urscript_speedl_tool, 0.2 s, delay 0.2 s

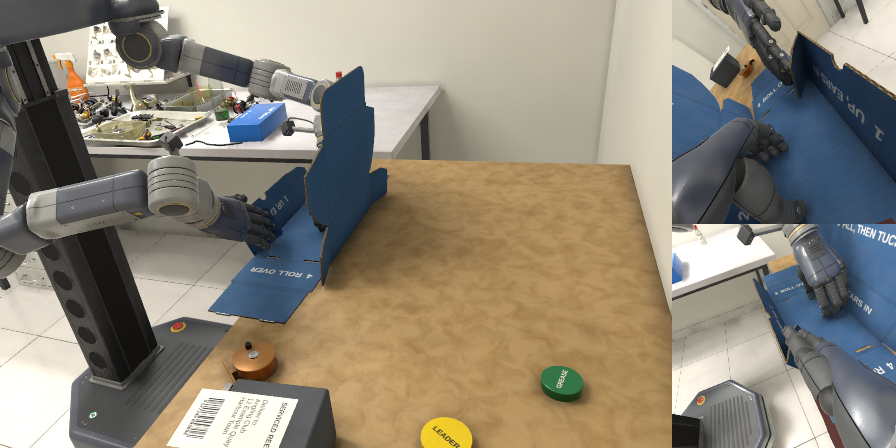R -272 422 816, -52 72 47, 81 24 54, 30, tips 56 104 74, 28 145 95, 4 153 102, -18 145 98, -40 122 85. L -67 468 928, 11 99 -6, 33 2 94, 63, tips 14 -6 124, 21 -84 125, 4 -85 125, -13 -86 122, -28 -88 109. Base. Camera 1246, -6 46 88, 99 12 0

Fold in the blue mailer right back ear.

speedl(in_tool([-0.122, -0.073, -0.044, -0.86, 0.32, -0.05]), a=5) # right
rq_move(178) # right
set_thumb([0.000, 0.000, 0.000]) # right
set_index([0.000, 0.000, 0.000]) # right
set_middle([0.000, 0.000, 0.000]) # right
set_ring([0.000, 0.000, 0.000]) # right
set_little([0.000, 0.000, 0.000]) # right
speedl(in_tool([0.000, 0.000, 0.000, 0.00, 0.00, 0.00]), a=5) # left
rq_move(93) # left
set_thumb([0.000, 0.000, 0.000]) # left
set_index([0.000, 0.000, 0.000]) # left
set_middle([0.000, 0.000, 0.000]) # left
set_ring([0.000, 0.000, 0.000]) # left
set_little([0.000, 0.000, 0.000]) # left
set_base([0.000, 0.000, 0.00])
